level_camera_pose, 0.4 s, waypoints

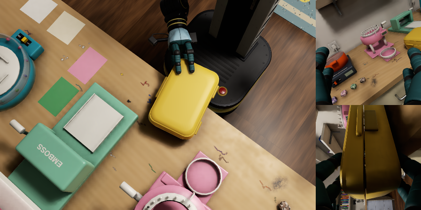R 56 858 357, 11 7 -99, -4 100 7, 68, tips 19 -41 130, 19 43 131, -19 43 131, -19 -41 131. L 421 678 190, -87 7 -49, -42 43 80, 112, tips 19 66 131, 19 -66 131, -19 -66 131, -19 66 131. Camera 902, -2 96 29, 100 2 0
R514715339511507401496600507068t500500500i500500500m500500500r500500500 L605669298413507451458543580112t500500500i500500500m500500500r500500500

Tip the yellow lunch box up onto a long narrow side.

R512704337528518406476596511053t500528494i500458490m500459491r500539491
